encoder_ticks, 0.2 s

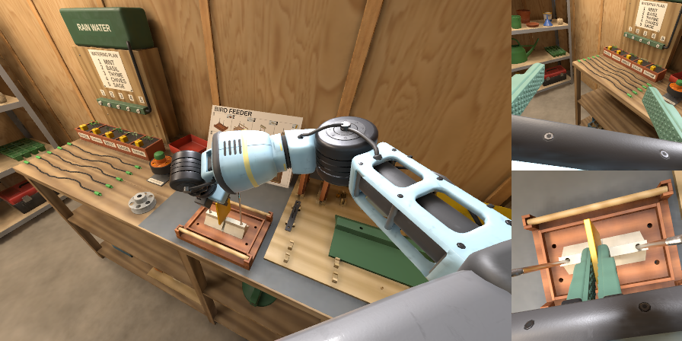R joints 101 6 -104 81 -112 89 118, 530 -44 150, 37 -31 -88, -65 -76 0, 5. L joints 2 40 74 139 -113 79 -7, 285 556 436, 98 19 -9, 17 -97 -16, 110. Torso joints 514. Base. Head -16 38. Camera 99 -24 592, 76 -22 -62, -28 -96 0
3192,2118,860,2968,779,3062,3386,5,2075,2504,2895,3629,765,2951,1974,110,514,0,0,2048,1862,2481

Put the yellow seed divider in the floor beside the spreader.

3186,2114,856,2963,775,3061,3385,0,2075,2504,2895,3629,765,2951,1974,110,514,0,0,2048,1862,2481
